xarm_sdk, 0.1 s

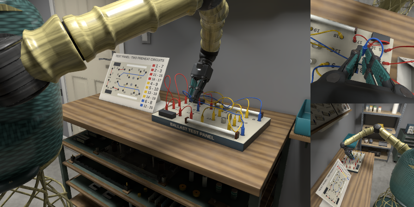R 759 -54 121, -51 -13 -85, -24 97 0, 11. Base. Camera 55 -824 441, 51 79 -33, 84 -55 -2
arm.set_servo_cartesian([759.0, -54.4, 121.2, -179.8, -31.9, -166.3])
arm.set_gripper_position(84)
base.move(0.0, 0.0, 0.0)

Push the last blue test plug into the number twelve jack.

arm.set_servo_cartesian([759.1, -53.8, 92.4, -179.9, -31.4, -166.1])
arm.set_gripper_position(0)
base.move(0.1, 0.0, 0.0)
